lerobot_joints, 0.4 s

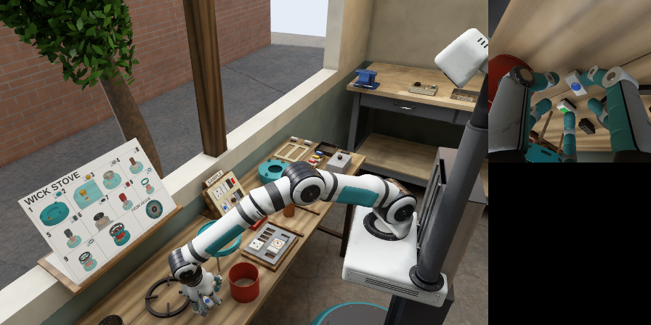R joints -40 57 65 -12 71 60, 574 363 61, -4 -30 -95, 97 -25 4, 55, tips 0 -36 147, 34 -11 147, 21 29 146, -21 29 147, -34 -11 146. Torso joints 664. Base. Camera 134 960 1056, 35 -76 -54, -92 -39 -5
{"j1.pos": -39.8, "j2.pos": 57.4, "j3.pos": 65.2, "j4.pos": -12.4, "j5.pos": 70.7, "j6.pos": 59.9, "grip.pos": 35, "thumb_x.pos": 0.0, "thumb_y.pos": -35.8, "thumb_z.pos": 146.7, "index_x.pos": 33.9, "index_y.pos": -11.2, "index_z.pos": 146.5, "middle_x.pos": 21.1, "middle_y.pos": 28.6, "middle_z.pos": 146.4, "ring_x.pos": -21.0, "ring_y.pos": 29.0, "ring_z.pos": 146.7, "little_x.pos": -33.6, "little_y.pos": -10.8, "little_z.pos": 146.2, "t1.pos": 663.5, "forward.pos": 0.0, "left.pos": 0.0, "turn_left.pos": 0.0}

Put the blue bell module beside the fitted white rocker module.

{"j1.pos": -38.3, "j2.pos": 56.0, "j3.pos": 67.4, "j4.pos": -9.4, "j5.pos": 67.9, "j6.pos": 74.0, "grip.pos": 35, "thumb_x.pos": 0.0, "thumb_y.pos": -36.2, "thumb_z.pos": 146.4, "index_x.pos": 34.0, "index_y.pos": -11.4, "index_z.pos": 146.5, "middle_x.pos": 21.3, "middle_y.pos": 29.0, "middle_z.pos": 146.1, "ring_x.pos": -21.1, "ring_y.pos": 29.1, "ring_z.pos": 146.6, "little_x.pos": -33.7, "little_y.pos": -10.8, "little_z.pos": 146.2, "t1.pos": 663.5, "forward.pos": 0.0, "left.pos": 0.0, "turn_left.pos": 0.0}
